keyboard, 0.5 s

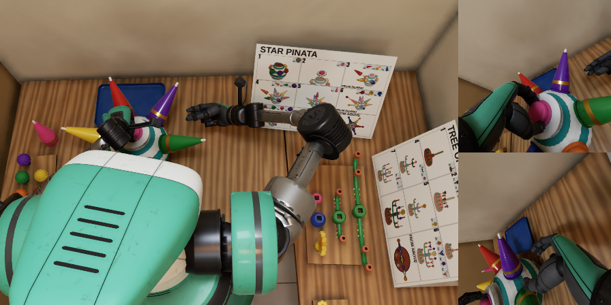R -126 1177 617, -98 9 -18, -5 75 66, 57, tips 15 10 124, 24 83 125, 6 83 125, -10 41 63, -21 39 57. L -291 1104 531, 0 100 0, 26 0 -97, 40, tips 15 -18 124, 23 -73 125, 6 -72 125, -10 -43 56, -22 -41 51. Base. Camera 1312, 0 92 38, 100 0 0

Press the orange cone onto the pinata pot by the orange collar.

R> d30 f18 s43 i18 q9 l3 z6 thumb 0 -2 0 index 0 3 0 middle 0 3 0 ring 0 -1 3 little 0 0 2 L> x15
